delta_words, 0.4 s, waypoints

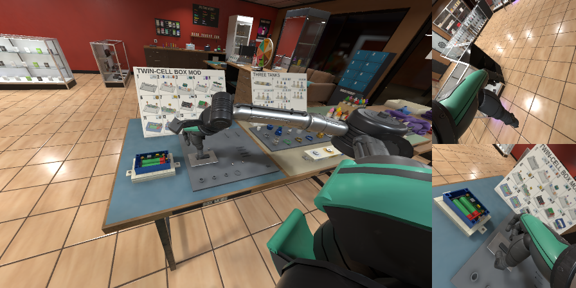R -52 319 387, -2 100 4, -58 -4 82, 33, tips 15 11 115, 16 76 108, 6 43 74, -10 40 66, -22 39 59. L -542 96 -5, 0 100 0, 95 0 -31, 96, tips 15 12 123, 21 -106 124, 4 -106 125, -13 -107 122, -28 -104 102. Base. Head -40 30. Camera 393, 5 59 81, 100 -9 0

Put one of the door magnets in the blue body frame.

R right 70 down 10 away 10 ccw 13 close 20t502516492i501490499m501500500r500500500l501500499 L left 1 B500500500 E503501
